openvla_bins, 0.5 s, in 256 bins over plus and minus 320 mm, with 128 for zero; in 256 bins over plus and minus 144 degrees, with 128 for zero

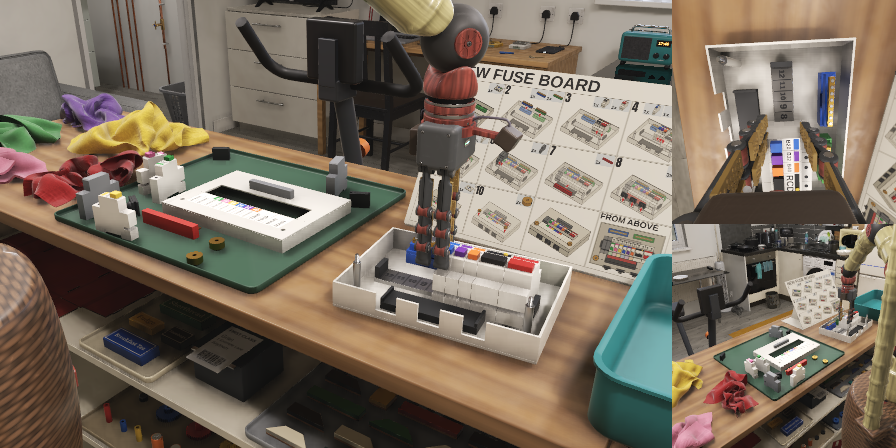R 145 28 897, 1 91 41, 48 -36 80, 44. Base. Camera 480, 0 -91 -42

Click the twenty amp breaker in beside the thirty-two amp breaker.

128 129 128 128 128 128 108 128 128 128
